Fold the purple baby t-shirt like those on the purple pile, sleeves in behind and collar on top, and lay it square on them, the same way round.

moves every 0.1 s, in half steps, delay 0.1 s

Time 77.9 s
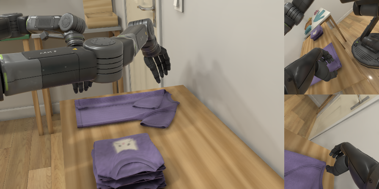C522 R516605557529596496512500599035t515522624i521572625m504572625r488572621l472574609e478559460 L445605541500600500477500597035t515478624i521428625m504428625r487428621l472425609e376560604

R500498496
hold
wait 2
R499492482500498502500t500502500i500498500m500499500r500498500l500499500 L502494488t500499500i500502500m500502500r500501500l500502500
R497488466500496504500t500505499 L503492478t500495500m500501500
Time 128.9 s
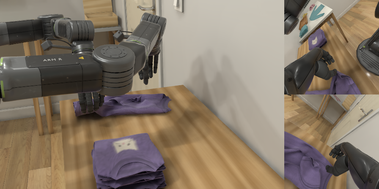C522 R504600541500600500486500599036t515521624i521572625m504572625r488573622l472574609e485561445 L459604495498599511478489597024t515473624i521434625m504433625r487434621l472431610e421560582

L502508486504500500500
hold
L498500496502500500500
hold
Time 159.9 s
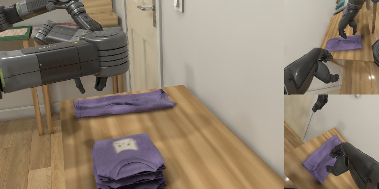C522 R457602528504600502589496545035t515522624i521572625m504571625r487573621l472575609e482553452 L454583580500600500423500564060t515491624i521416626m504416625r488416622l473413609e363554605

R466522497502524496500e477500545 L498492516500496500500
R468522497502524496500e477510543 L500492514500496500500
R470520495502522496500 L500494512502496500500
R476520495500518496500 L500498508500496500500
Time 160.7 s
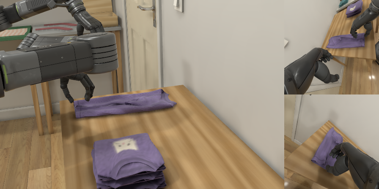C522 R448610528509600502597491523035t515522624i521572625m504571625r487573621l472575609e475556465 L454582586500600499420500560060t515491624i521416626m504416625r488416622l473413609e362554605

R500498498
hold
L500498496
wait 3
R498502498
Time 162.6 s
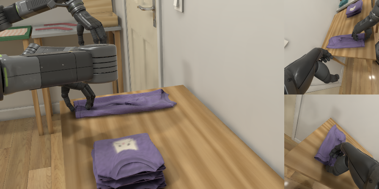C522 R448618528508600502597491523035t515522624i521572625m504571625r487573621l472575609e475563465 L454582585500600500420500560060t515491624i521416626m504416625r488416622l473413609e362554605

R498508498
hold
Rt501500500
hold
Rt501499501
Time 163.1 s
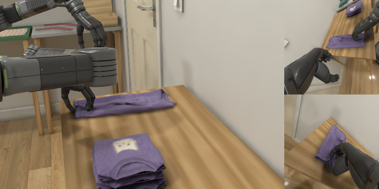C522 R448619528508600502597492523034t514522624i521572625m504572625r487573621l472575609e475565465 L454582585500600500420500560060t515491624i521416626m504416625r488416622l473413609e362554605

hold
Rt501503501i500496500m500495500r500495500l500495500
Rt501504500
Rt501505500i500496500m500495500l500495500
Rt501506500i500496500m500495500r500495500l500495500
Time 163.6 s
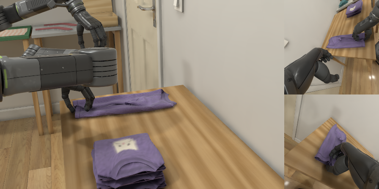C522 R448619528508600502597492523030t514523625i521569625m504568625r487569621l472570609e475565465 L454582585500600500420500560060t515491624i521416626m504416625r488416622l473413609e362554605

Ri500496500m500495500l500495500
Rt501506500i500496500m500495500r500495500l500495500
Rt501508499i500495500m500495500r500495500l500495500
Ri500495500m500495500r500495500l500495500
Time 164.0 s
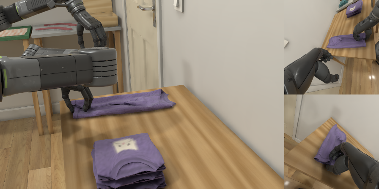C522 R448619528508600502597492523024t514524625i521564625m504563626r487564621l472565609e475565465 L454582585500600500420500560060t515491624i521416626m504416625r488416622l473413609e362554605

Rt501508499i500495500m500494500r500495500l500495500
Rt501506500i500495500m500494500r500495500l500495500
Rt500505500i500495500m500495500r500495500l500495500
Rt500506500i500495500m500495500r500495500l501494500
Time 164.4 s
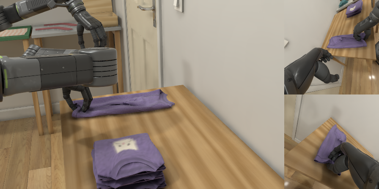C522 R448619528508600502597491523012t515530625i521559626m504557626r487557622l472558609e475565465 L454582585500600500420500560060t515491624i521416626m504416625r488416622l473413609e362554605

Rt500507500i500494500m500494500r500495500l501494500
Rt500508500i500494500m500494500r500495500l500494500
Rt500509499i500493499m500499499r500495500l500495500
Rt500511498i500493498r500495500
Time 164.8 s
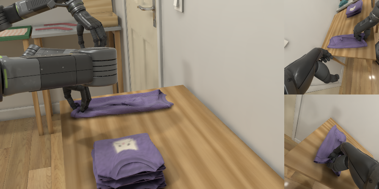C522 R448618528509600502597491523006t515532626i521554626m504553626r487552622l472551609e475565465 L454582585500600500420500560060t515491624i521416626m504416625r488416622l473413609e362554605

Ri500497499m500497499
Rt501513496i500496498m500495499
Rt501516495i499494498m500494499
Rt502517494i499493497m500494498
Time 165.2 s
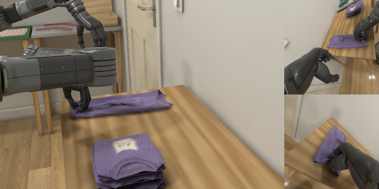C522 R448619528508600502597491523003t515534626i521552626m504553626r487548622l472549609e475565465 L454582585500600500420500560060t515491624i521416626m504416625r488416622l473413609e362554605

hold
R498508496t501517495
R498506496t501519494i499492497m501495498
R498500496t502522492i499490496m501494497
R500492496500500502500t502523492i499489496
R500482496
R500474498500500502500
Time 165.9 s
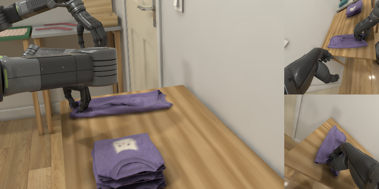C522 R448618528508600502597491523001t515536625i520552626m504552625r487548622l472549609e475565465 L454582585500600499420500560060t515491624i521416626m504416625r488416622l473413609e362554605

R502470498500500502500
R504470498500502504500
R506468498498502506500
R508466500498500506500e504466496
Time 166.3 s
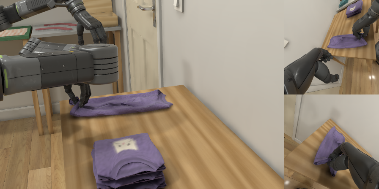C522 R449613528506600502597493523000t515537625i520553626m504552625r487547622l472549609e476563464 L454582585500600500420500560060t515491624i521416626m504416625r488416622l473413609e362554605

R510466500498500506500e506450494
R512466500500500506500e506454492
R512466502500500506500e504460492
R514466502500500504500e502454492
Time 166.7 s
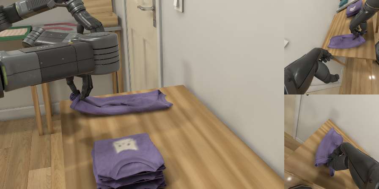C522 R450607528502600500597498522000t515537625i520553626m504552625r487547622l472549609e477555463 L454582585500600500420500560060t515491624i521416626m504416625r488416622l473413609e362554605

R514468500e502460492
R514470500500500502500e502474492
R516472500e502478492
R518472503e498472496
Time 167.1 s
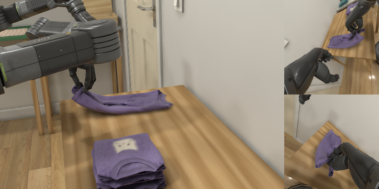C522 R453601529500600500597500522000t515537625i520553626m504552625r487547622l472549609e478548461 L454582585500600499420500560060t515491624i521416626m504416625r488416622l473413609e362554605

R516476500e498468494
R516478500e498470494
R514480500
R512482500
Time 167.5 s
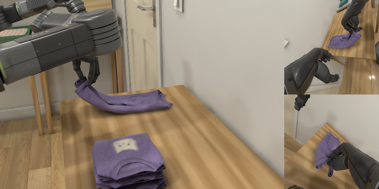C522 R457596530500600500597500522000t515537625i520553626m504552625r487547622l472549609e478541459 L454582585500600500420500560060t515491624i521416626m504416625r488416622l473413609e362554605

R508488500
hold
hold
hold
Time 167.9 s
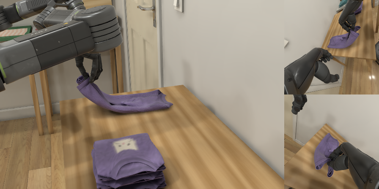C522 R459594530500600500597500522000t515537625i520553626m504552625r487547622l472549609e478540458 L454582585500600500420500560060t515491624i521416626m504416625r488416622l473413609e362554605

hold
R504492498
R510486500
R518482501
R518482501
R520480501
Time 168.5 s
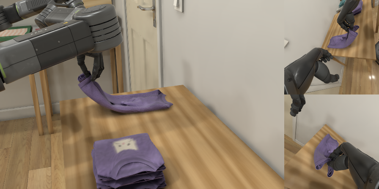C522 R461592531500600500597500522000t515537625i520553626m504552625r487547622l472549609e478539457 L454582585500600500420500560060t515491624i521416626m504416625r488416622l473413609e362554605

R522480503
R524480503
R526482503
R526484503
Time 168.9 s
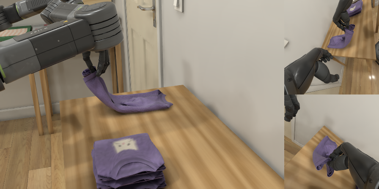C522 R465588531500600500597500522000t515537625i520553626m504552625r487547622l472549609e479538456 L454582585500600500420500560060t515491624i521416626m504416625r488416622l473413609e362554605

R528486505
R530488505
R532490505
R534492505e500494496
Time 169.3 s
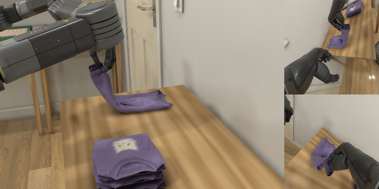C522 R471586533500600500597500522000t515537625i520553626m504552625r487547622l472549609e479537454 L454582585500600500420500560060t515491624i521416626m504416625r488416622l473413609e362554605

R536492505
R536492505
R536494505
R538496505
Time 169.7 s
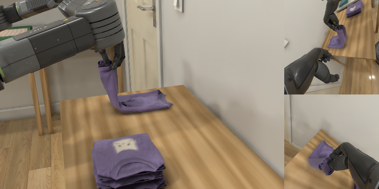C522 R478585534500600500597500522000t515537625i520553626m504552625r487547622l472549609e480537453 L454582585500600500420500560060t515491624i521416626m504416625r488416622l473413609e362554605

R538496507
R538498507500500500500
R538502505500500502500
R538506505500500504500
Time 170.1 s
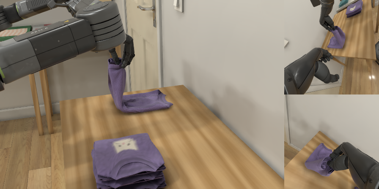C522 R486584536499600500597501522000t515537625i520553626m504552625r487547622l472549609e480538453 L454582585500600500420500560060t515491624i521416626m504416625r488416622l473413609e362554605

R538508505500500504500
R536512505500500504500
R534514505500500504500
R532516503500500506500e500510508
